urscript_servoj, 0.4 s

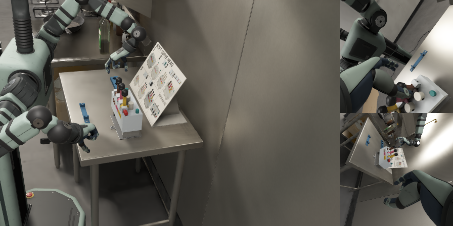R joints 129 104 90 112 83 -42 -139, 341 -383 1118, 34 17 -93, 30 91 28, 28, tips 13 11 104, 13 67 106, 5 37 62, -8 34 55. L joints 149 7 8 94 -20 -88 -143, 411 168 1117, 4 -3 -100, 98 19 4, 69, tips 13 1 105, 20 -80 106, 5 -81 105, -9 -34 55. Torso joints 765. Base. Camera 450 -1409 1954, 12 82 -56, 99 -8 10
servoj([2.2459, 1.8225, 1.5746, 1.9589, 1.4511, -0.7407, -2.4196]) # right
rq_move(166) # right
set_thumb([0.013, 0.011, 0.104]) # right
set_index([0.013, 0.067, 0.106]) # right
set_middle([0.005, 0.037, 0.062]) # right
set_ring([-0.008, 0.034, 0.055]) # right
servoj([2.5921, 0.1305, 0.1472, 1.6469, -0.3526, -1.5341, -2.5035]) # left
rq_move(37) # left
set_thumb([0.013, 0.001, 0.105]) # left
set_index([0.020, -0.080, 0.106]) # left
set_middle([0.005, -0.081, 0.105]) # left
set_ring([-0.009, -0.034, 0.055]) # left
set_torso([0.765])
set_base([0.000, 0.000, 0.0000])

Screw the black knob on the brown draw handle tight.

servoj([2.2453, 1.8202, 1.5761, 1.9533, 1.4548, -0.7416, -2.4236]) # right
rq_move(164) # right
set_thumb([0.012, 0.011, 0.104]) # right
set_index([0.013, 0.067, 0.105]) # right
set_middle([0.005, 0.037, 0.061]) # right
servoj([2.7620, 0.3731, -0.0252, 1.8232, -0.2999, -1.3531, -2.3447]) # left
rq_move(0) # left
set_thumb([0.013, 0.010, 0.104]) # left
set_index([0.020, -0.089, 0.105]) # left
set_middle([0.005, -0.090, 0.105]) # left
set_torso([0.764])
set_base([0.000, 0.000, 0.0001])
